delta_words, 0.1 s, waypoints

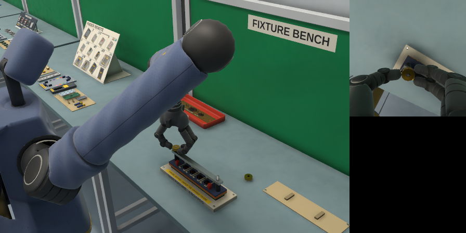R -41 832 1238, 0 100 0, 89 0 -45, 27, tips 0 -26 159, 15 24 161, -15 24 160. Base. Camera 927, -3 49 87, 100 5 0

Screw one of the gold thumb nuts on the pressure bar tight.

R left 1 down 1 near 1 ccw 35 close 1t500500500i500500500m500500500 B500501500
